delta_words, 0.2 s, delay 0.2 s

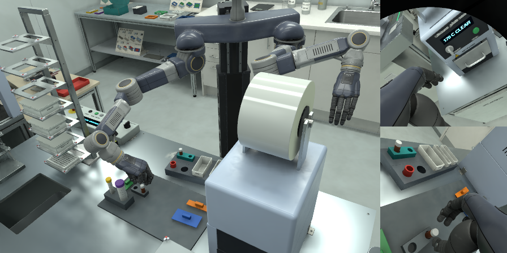R -256 816 841, 1 100 0, 100 -1 -5, 28, tips 15 25 124, 24 68 126, 6 68 125, -10 41 66, -21 39 59. L 452 593 891, 0 100 0, 47 0 88, 96, tips 15 12 123, 21 -106 124, 4 -106 125, -13 -107 122, -28 -104 102. Base. Camera 898, -5 57 82, 100 8 0

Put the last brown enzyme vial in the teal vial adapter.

R down 19 near 1 open 1t500500500i500500500m500500500r500500500l500500500 L right 0 B500500500
